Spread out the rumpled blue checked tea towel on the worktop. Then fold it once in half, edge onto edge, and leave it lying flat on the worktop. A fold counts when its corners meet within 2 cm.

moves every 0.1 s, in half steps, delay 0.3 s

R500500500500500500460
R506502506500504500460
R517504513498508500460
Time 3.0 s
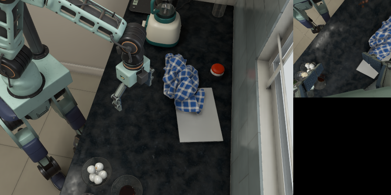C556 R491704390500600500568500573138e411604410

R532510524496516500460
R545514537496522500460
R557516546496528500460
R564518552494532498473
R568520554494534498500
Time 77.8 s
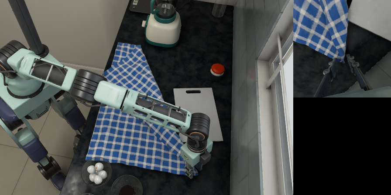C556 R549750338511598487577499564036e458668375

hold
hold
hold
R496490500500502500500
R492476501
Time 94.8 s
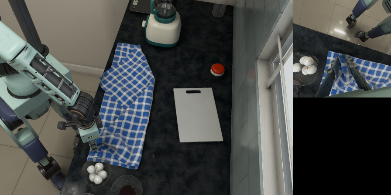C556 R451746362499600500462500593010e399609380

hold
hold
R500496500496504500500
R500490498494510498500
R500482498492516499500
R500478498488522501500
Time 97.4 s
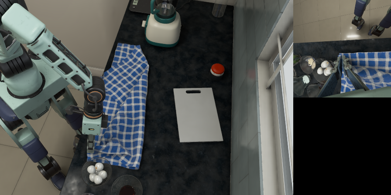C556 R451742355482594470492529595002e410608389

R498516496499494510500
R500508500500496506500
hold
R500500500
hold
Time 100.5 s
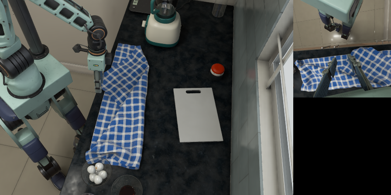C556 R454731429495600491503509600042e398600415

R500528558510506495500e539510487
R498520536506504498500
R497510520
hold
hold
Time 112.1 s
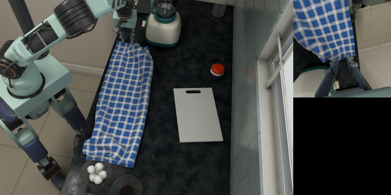C556 R480740497503598517401500514016e451631411

R500532500
R500520500
R500510500
hold
hold
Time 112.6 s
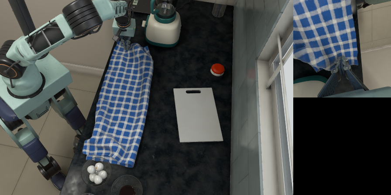C556 R479751497503598517401500515000e454635414

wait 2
R508500499
R516498497500500500517
R520498497
R520498497500500500533
R520500497
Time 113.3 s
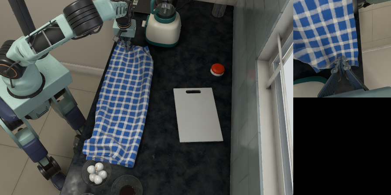C556 R481751496503599517401501515001e455636414

R520502497500500500528
R520504497
R520506499500500500529
R520508499
R520508499500500500523
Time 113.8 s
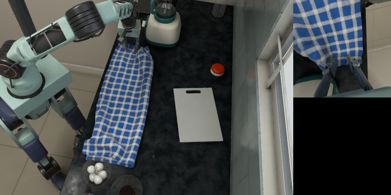C556 R486750496503599517401500514050e456638413

R522510499
R522514499500500500527
R520514499e512518497
R520514499500500498525e510516499
R522514501e508514501
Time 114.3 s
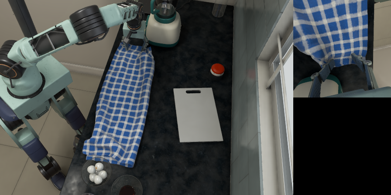C556 R492752495502599517401499514089e458641413

R518516501500500498525
R510512501
hold
R500500500
R500498500500500500497
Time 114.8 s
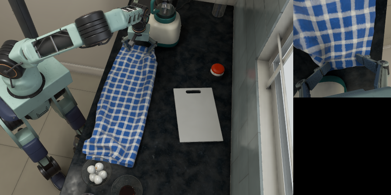C556 R496756495503599517401500514132e461645414

R500500500
R500500500500500500496
hold
hold
hold
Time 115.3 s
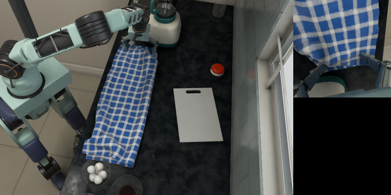C556 R496755495503599517401500514132e461645413

hold
R500490502
R500476502
R500462500
R502458498502500500460
R507466489506502500460
R515478483510504499460
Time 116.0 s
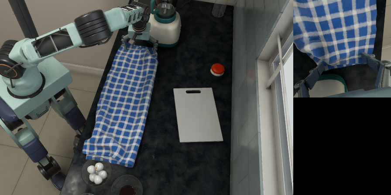C556 R496752495503599517401500514133e459643413

R515502483510502499460
R509522487508502499460
R506528494504500500472
R504524498
R508518501500496500500
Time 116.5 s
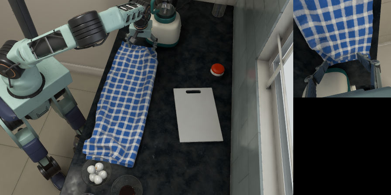C556 R499747492504597523401500516094e458642406

R514510503500492500516
R520512505500490500500
R522516505500490500532
R522518505498492500500
R520518505498494500528
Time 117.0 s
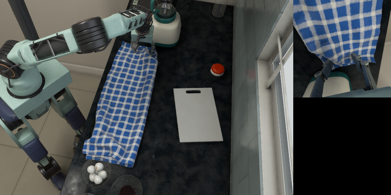C556 R501751492503597525401500512078e461646406

R512512503
hold
hold
R500500500
R500486496e495494488
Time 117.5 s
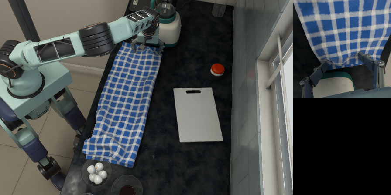C556 R506754493500597524400499506124e463651408

R499468488502502498500e491484481
R497450480e480470475
R494438474500504500500e476464476
R495444478
R497460484500502500500
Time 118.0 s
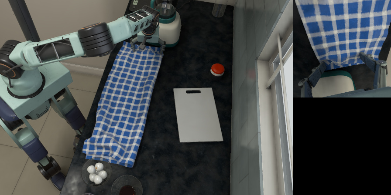C556 R506749491502597525400500507124e461647404

R499480492500502500500
hold
hold
hold
hold
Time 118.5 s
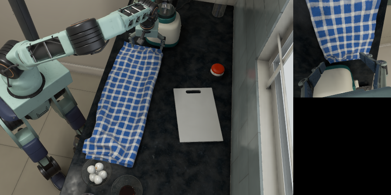C556 R505738487503597525400500510124e457642401

R501500484502500500460
R504502468504502500460
R507500451506502500460
R506502445508502499460
R508502443508504499460
R508502441508504499460
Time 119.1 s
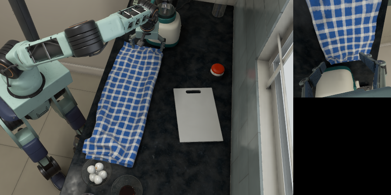C556 R505739482503596526401500511112e455641395

R506504441508502499460
R506508443508502499460
R509526459508502499463e493528456
R510542475504502500500e506534472
R507546491502502502500e512526493
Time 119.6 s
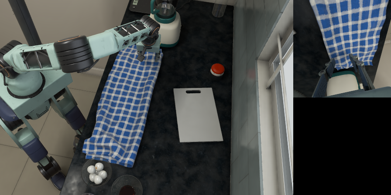C556 R507739466505594534401500513042e449643379

R505536508e515518507
R503520522e515510517
R504506534e516502525
R505500552e521500537
R506500564e525502546
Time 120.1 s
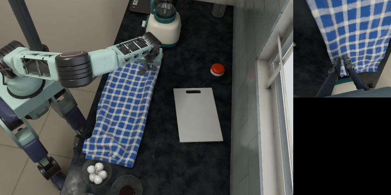C556 R509749462505593537401499515012e452650377

R509500570e526504552
R509500570e524506555
R507500572e524508555
R507500568e521510551
R508500556
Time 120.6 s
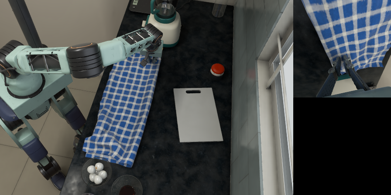C556 R511749478505593537401499515012e459651390

R505498538
R493486518
R482474499
R461464491498496498500
R441462488496490500500
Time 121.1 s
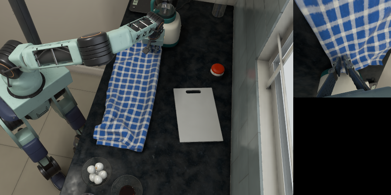C556 R512749493505593537401499515012e462652400

R421476493492484501500
R414498496490480501500
R426520505490480503500
R448534507492482505500
R466536508494484506500e519524515
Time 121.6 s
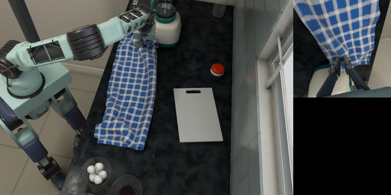C556 R497741491503594533400501506012e455641398

R476530508494488504500e519524513
R483518513496492502500
R481508521498494500500
R478500528498492500500
R472500532496490502500
